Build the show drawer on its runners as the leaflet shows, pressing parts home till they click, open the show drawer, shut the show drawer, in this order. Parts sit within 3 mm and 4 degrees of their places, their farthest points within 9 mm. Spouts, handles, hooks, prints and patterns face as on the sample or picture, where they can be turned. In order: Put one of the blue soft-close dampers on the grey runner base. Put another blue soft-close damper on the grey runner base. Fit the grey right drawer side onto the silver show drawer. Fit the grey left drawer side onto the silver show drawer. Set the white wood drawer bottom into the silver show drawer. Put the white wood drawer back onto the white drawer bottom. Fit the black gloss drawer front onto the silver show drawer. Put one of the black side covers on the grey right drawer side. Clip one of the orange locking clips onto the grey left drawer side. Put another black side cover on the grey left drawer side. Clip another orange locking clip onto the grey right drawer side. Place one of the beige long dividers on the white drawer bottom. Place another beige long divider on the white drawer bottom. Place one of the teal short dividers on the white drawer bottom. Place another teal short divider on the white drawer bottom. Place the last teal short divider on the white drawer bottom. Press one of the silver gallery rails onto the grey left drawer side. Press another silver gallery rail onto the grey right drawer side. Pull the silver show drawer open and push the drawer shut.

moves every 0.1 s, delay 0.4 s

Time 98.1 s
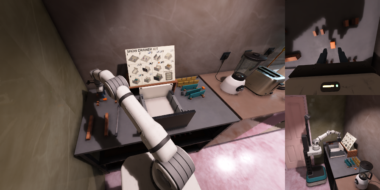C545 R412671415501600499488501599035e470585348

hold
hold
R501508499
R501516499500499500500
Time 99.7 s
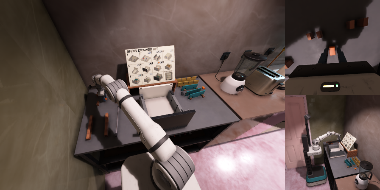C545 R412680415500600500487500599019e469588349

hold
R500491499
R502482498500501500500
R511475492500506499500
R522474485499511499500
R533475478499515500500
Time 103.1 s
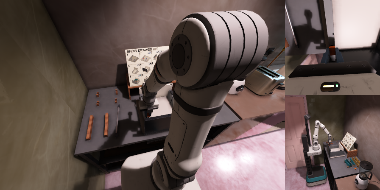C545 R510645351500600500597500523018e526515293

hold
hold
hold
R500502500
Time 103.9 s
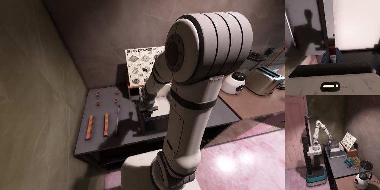C545 R510649351500600500597500523018e525515296

R500513500
R500513500
hold
hold
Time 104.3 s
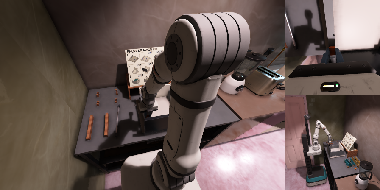C545 R509649351500600501597500523018e525516298

R500506500
R500501500500500500510
R501500500
hold
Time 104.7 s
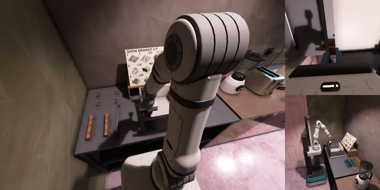C545 R509649351500600501597500522018e525516298

hold
R500499500
hold
R500498500
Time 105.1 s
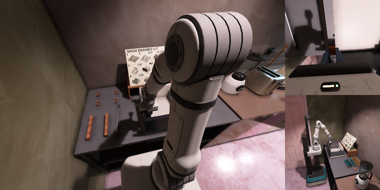C545 R510649351500600501597500522028e525515296

R500491500
R500481500499501500507
R500465499496507500500
R500452498492514500500
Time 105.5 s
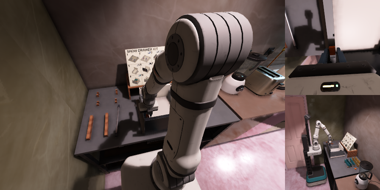C545 R510649351500600501597500522028e525515296

R500448497490517500500
R500451497490517500500
R500464498493513499500
R500477499496507499500
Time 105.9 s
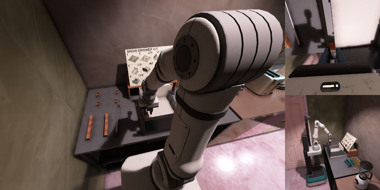C545 R510632350499600494600501509028e528514286

R500490500
R500497500
hold
hold
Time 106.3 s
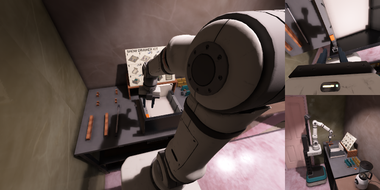C545 R510619349499599486600500494035e530513280

R500500500
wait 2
B500500502
B498500506
B496500514
B495500525
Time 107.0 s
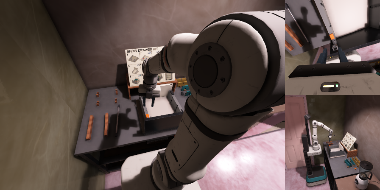C545 R510618349499599485600500494035e530513280

B493500535
R499500500 B491500545
B489500554
B487500563
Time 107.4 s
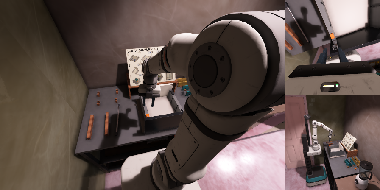C545 R510618350499599485600500494035e530513280

R499500500 B485500571
B485500581
B484500589
B482499597
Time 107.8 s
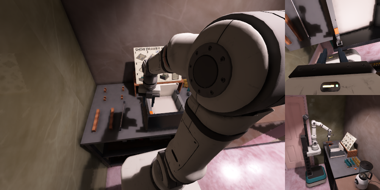C545 R510618349499599485600500494035e530513280

B480499603
R500500499 B480500608
B480500616
B478498622
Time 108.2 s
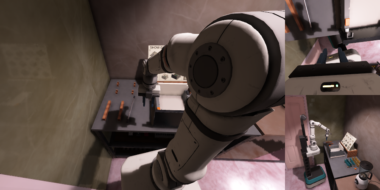C545 R509618349499599485600500494035e531513280

B477498625
B478500625
B477498628
B473494626
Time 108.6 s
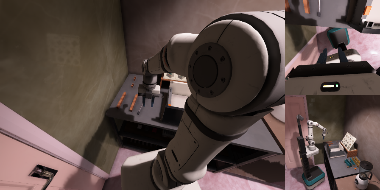C545 R509619349499599485600500494035e531513280

B476499619
B477502617
B476497617
B476496616
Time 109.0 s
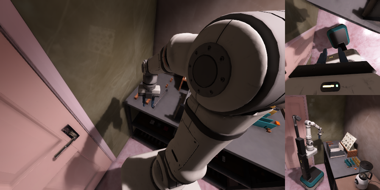C545 R509618349499599485600500494035e530513281

B480502608
B480499607
B478495599
B482499593
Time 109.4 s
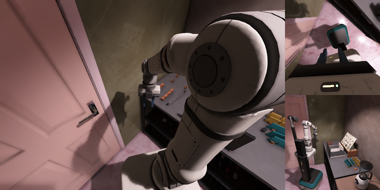C545 R508618350498599486600501494035e527513281

B484501588
B483496579
R508498497 B485497573
B489500564
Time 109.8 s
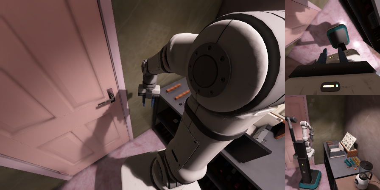C545 R508618350498599486600501494035e528513281

B489498557
B490496548
R505498498500500501500 B493498539
B495498531
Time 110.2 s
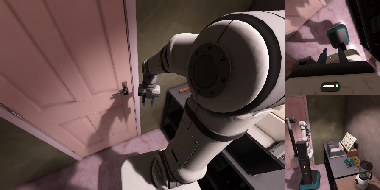C545 R509618349499599485600500494035e531513280

R498501502 B497497522
B498498513
R501500500 B495498503
B488498493
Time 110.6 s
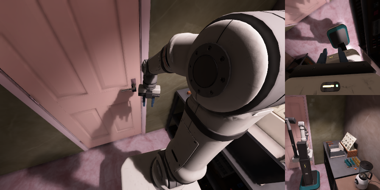C545 R510619349499599485600500494035e531513280

B482498482
B476499469
R501500500 B470499454
R501500500500501500500 B465500442
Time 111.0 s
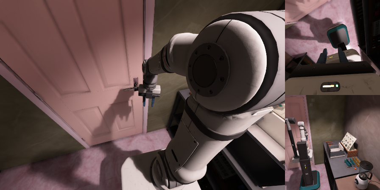C545 R510619349499599485600500494035e531513279

B460501432
B455502424
R501500500 B451503417
B448504410
